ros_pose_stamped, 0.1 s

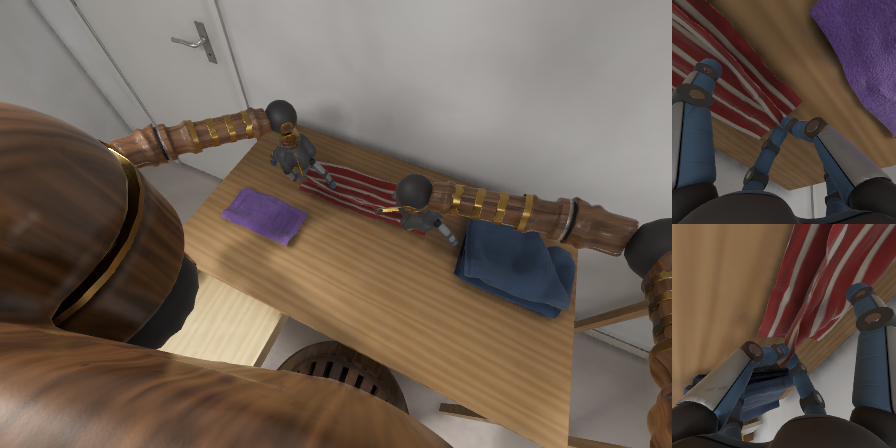R 642 -7 837, 43 -18 -88, 82 -33 47, 0, tips 0 -4 176, 116 0 177, 0 10 180, -115 0 177. L 640 424 833, 20 1 -98, -98 0 -20, 0, tips 0 8 180, 116 0 177, -3 -10 180, -115 0 177. Base. Head 26 59. Camera 98 32 1595, 46 22 -86, 43 -90 0
right_pose: {position: {x: 0.6423, y: -0.0069, z: 0.8365}, orientation: {x: 0.803, y: 0.545, z: 0.134, w: 0.201}}
right_gripper: {position: 0.0000}
right_thumb: {thumb_x: 0.0000, thumb_y: -0.0036, thumb_z: 0.1760}
right_index: {index_x: 0.1156, index_y: 0.0000, index_z: 0.1769}
right_middle: {middle_x: -0.0004, middle_y: 0.0096, middle_z: 0.1798}
right_ring: {ring_x: -0.1153, ring_y: 0.0002, ring_z: 0.1769}
left_pose: {position: {x: 0.6397, y: 0.4236, z: 0.8328}, orientation: {x: -0.705, y: 0.702, z: -0.071, w: 0.074}}
left_gripper: {position: 0.0000}
left_thumb: {thumb_x: 0.0000, thumb_y: 0.0083, thumb_z: 0.1796}
left_index: {index_x: 0.1158, index_y: 0.0002, index_z: 0.1771}
left_middle: {middle_x: -0.0026, middle_y: -0.0102, middle_z: 0.1796}
left_ring: {ring_x: -0.1154, ring_y: 0.0001, ring_z: 0.1772}
base: {forward: 0.0000, left: 0.0000, turn_left: 0.000}
head: {pan: 0.450, tilt: 1.030}

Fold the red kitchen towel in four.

right_pose: {position: {x: 0.6508, y: -0.0055, z: 0.8456}, orientation: {x: 0.799, y: 0.553, z: 0.131, w: 0.195}}
right_thumb: {thumb_x: 0.0000, thumb_y: 0.0259, thumb_z: 0.1515}
right_index: {index_x: 0.1163, index_y: 0.0000, index_z: 0.1764}
right_middle: {middle_x: 0.0004, middle_y: -0.0404, middle_z: 0.1334}
right_ring: {ring_x: -0.1153, ring_y: 0.0002, ring_z: 0.1770}
left_pose: {position: {x: 0.6485, y: 0.4248, z: 0.8416}, orientation: {x: -0.705, y: 0.701, z: -0.076, w: 0.076}}
left_thumb: {thumb_x: 0.0000, thumb_y: -0.0289, thumb_z: 0.1500}
left_index: {index_x: 0.1160, index_y: 0.0002, index_z: 0.1771}
left_middle: {middle_x: -0.0003, middle_y: 0.0403, middle_z: 0.1331}
left_ring: {ring_x: -0.1155, ring_y: 0.0001, ring_z: 0.1771}
head: {pan: 0.448, tilt: 1.030}
